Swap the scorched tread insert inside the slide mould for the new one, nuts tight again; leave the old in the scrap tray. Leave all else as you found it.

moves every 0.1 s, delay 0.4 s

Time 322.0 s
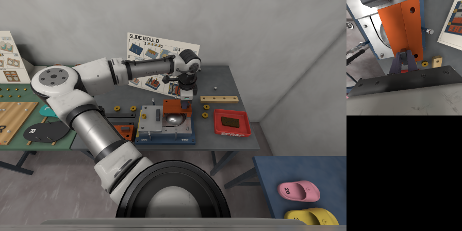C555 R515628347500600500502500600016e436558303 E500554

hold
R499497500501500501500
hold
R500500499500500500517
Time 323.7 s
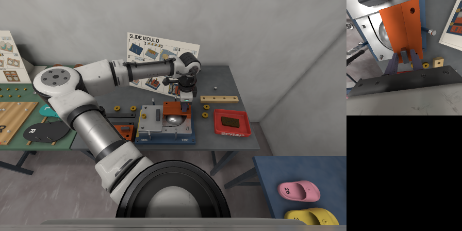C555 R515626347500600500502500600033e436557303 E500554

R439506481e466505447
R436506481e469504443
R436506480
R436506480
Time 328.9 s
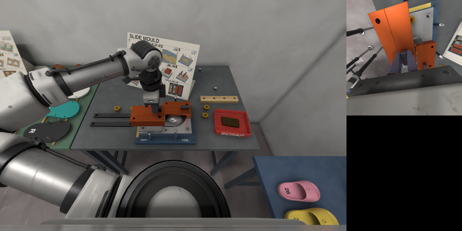C555 R489610330500600500500500600016e420546272 E500554

R530503502e519496526
R516514501e511503517
R506522501e504508510
R500520500e501507505
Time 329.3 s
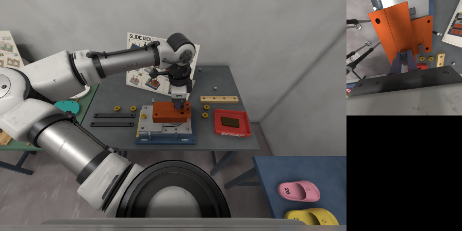C555 R510607332501600500501500600016e429546290 E500554

R499511499e501505503
R499504499e502501502
R500501500e501499501
R500499500e502498501
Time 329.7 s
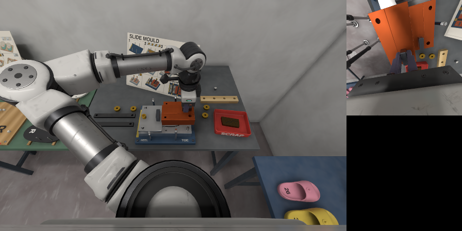C555 R514616332501600500501500600016e431549295 E500554

Re501498501
hold
hold
R500501498499500502500
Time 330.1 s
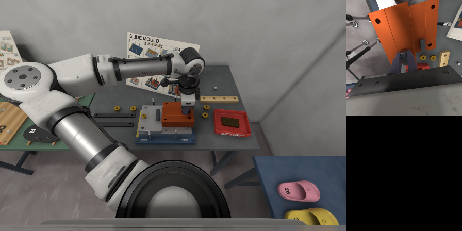C555 R514617332501600500501500600016e431550295 E500554

R499505498
R499507498
R499507499
R500505499
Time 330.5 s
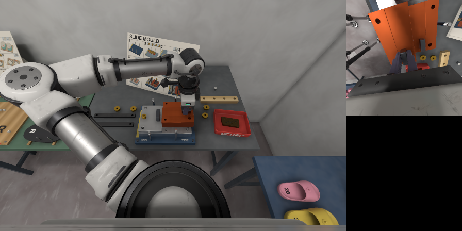C555 R514618332500600500501500600016e431550295 E500554

R500504499
hold
hold
hold
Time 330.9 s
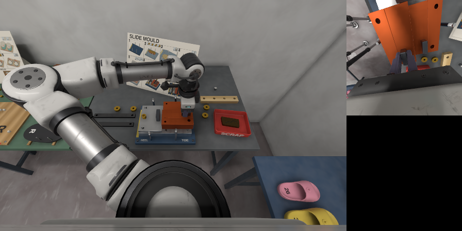C555 R514622331500600500501500600016e431552296 E500554

hold
R500501500
R500506501
R500509501e502502503
R500509500e501501502
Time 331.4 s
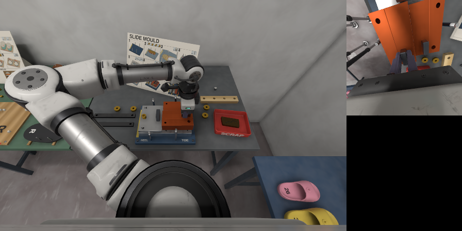C555 R514623331500600500501500600016e431552296 E500554

R500508499e500503502
R500507499e501503503
R499507500e502502503
R499506500e501501502
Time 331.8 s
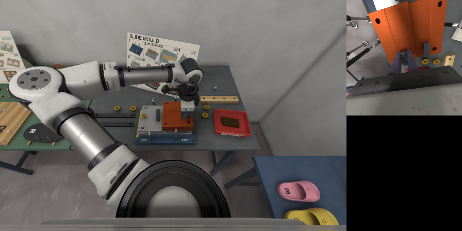C555 R514627332500600500501500600016e432554297 E500554

Re501501501
R500499499
R500498499500500501500
hold
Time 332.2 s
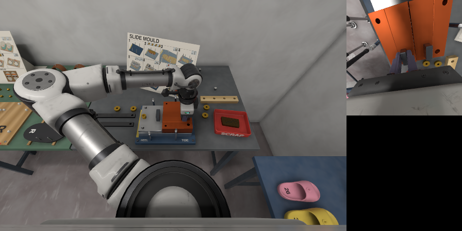C555 R514631332500600500501500600016e432556298 E500554

R500501500500501500517
hold
R500501500500500501500
hold
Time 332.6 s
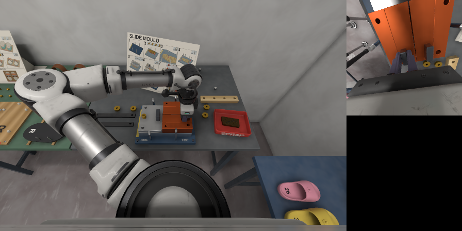C555 R514631332499600500501500600016e432556298 E500554

hold
hold
hold
hold
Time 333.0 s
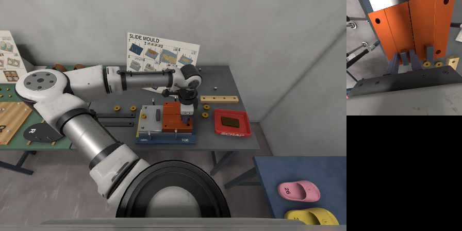C555 R514631332499600500502500600033e432556298 E500554

R500489500
R499479500500500499504
R494475501e495487489
R486479502
R471489506
R456501510
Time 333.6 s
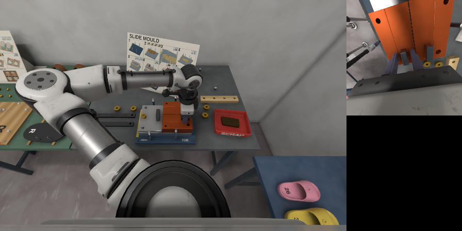C555 R514628332499600500502500600033e432554297 E500554

R444508512e475509463
R439509513e478507462
R438508513e481507463
R438509513e485509468
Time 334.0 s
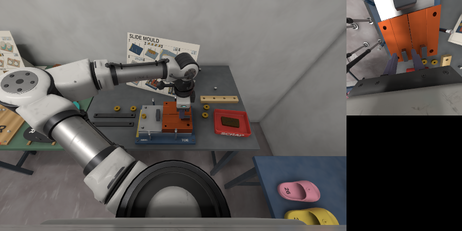C555 R506621334500600500502500600037e425553288 E500554

R437509513e488510472
R437509513e490509475
R438509512e492508478
R438509513e494508483
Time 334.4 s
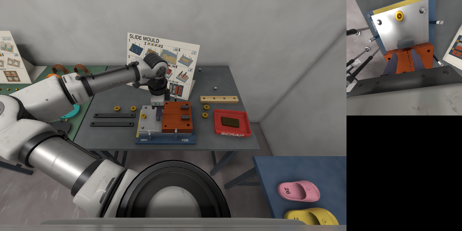C555 R481625340500600500502500600037e417557273 E500554

R438508513e496507488
R438509513e497509493
R439509513500500501500e498510497
R440508513e499510501
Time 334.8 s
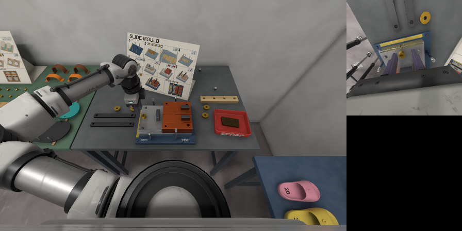C555 R455629345501600500502500600037e413561264 E500554

R445508512e500509504
R453510510e501507508
R469516507
R484522505
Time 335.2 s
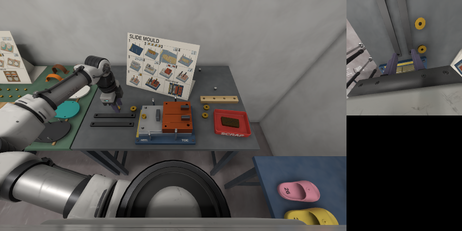C555 R432633350500600500502500600037e412564262 E500554

R495520503
R499514501
R500507500
R500504500
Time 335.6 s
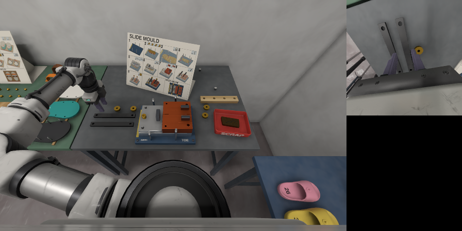C555 R412638355500600500502500600037e413569265 E500554

hold
hold
hold
hold
